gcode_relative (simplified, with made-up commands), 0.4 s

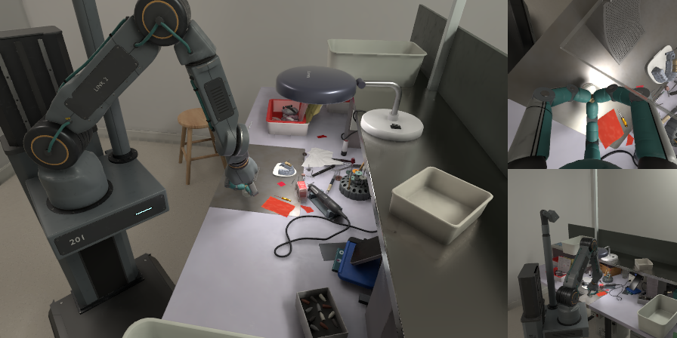R 236 429 29, -23 35 -91, 57 80 17, 6, tips 0 -11 132, 9 5 132, -10 5 132. Camera 903 -74 664, -65 52 -56, 62 78 0

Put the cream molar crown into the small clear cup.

G91 G1 X0.0 Y0.0 Z0.0 A0.0 B0.0 C0.0 S30.9
M100 (thumb) 0.0 -16.8 0.5
M100 (index) 15.7 8.9 0.5
M100 (middle) -15.3 9.2 0.5
